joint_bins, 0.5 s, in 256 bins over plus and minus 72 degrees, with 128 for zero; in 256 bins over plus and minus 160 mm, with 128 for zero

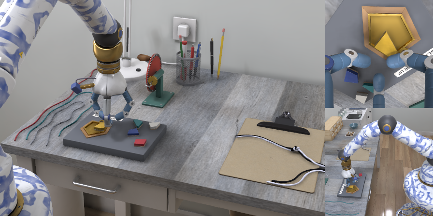R joints 4 51 2 82 -2 46 -15, 604 -28 799, 0 0 -100, 97 23 0, 26, tips 0 -22 133, 18 10 133, -18 11 133. Torso joints 503. Base. Camera -585 -537 1483, 86 26 -45, 30 -95 1

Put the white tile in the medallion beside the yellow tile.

151 141 147 103 108 143 46 48 128 128 128 128 128 128 128 128 128 128 128 128 128
